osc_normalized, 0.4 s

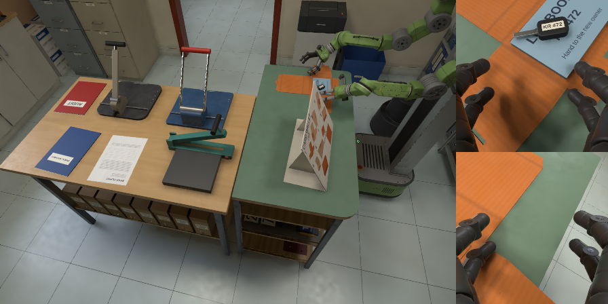R 652 -121 37, 71 30 -64, 51 -84 18, 92, tips 18 -54 147, 18 54 147, -18 54 147, -18 -53 146. L 518 130 36, 54 -49 -68, -77 -62 -17, 92, tips 18 54 147, 18 -54 147, -18 -54 147, -18 53 147. Base. Camera 736 1394 1075, 19 -58 -79, -97 -24 -6

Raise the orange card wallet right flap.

[-0.039, -0.011, -0.001, 0.000, 0.000, 0.000, -0.47, 0.000, 0.000, 0.000, 0.000, 0.000, 0.000, 0.000, 0.000, 0.000, 0.000, -0.006, 0.002, -0.010, 0.009, -0.003, -0.003, 0.011, -0.015, -0.47, 0.000, 0.000, 0.000, 0.000, 0.000, 0.000, 0.000, 0.000, 0.000, 0.000, 0.013, -0.001, 0.000, 0.000, 0.000]
